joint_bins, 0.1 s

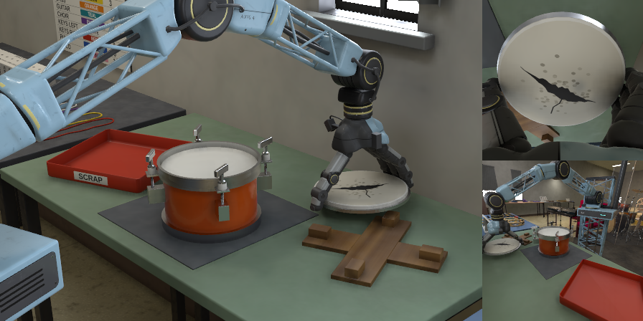R joints 15 65 -4 55 0 59 11, 915 -268 835, 0 -6 -100, 89 -45 3, 152, tips 0 -115 159, 30 109 165, 0 113 163, -30 109 165. Torso joints 496. Camera -557 -877 1555, 79 49 -37, 52 -86 -3

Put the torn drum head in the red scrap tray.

129 126 129 130 129 127 127 255 128 128 128 128 128 128 128 128 128 128 128 128 128
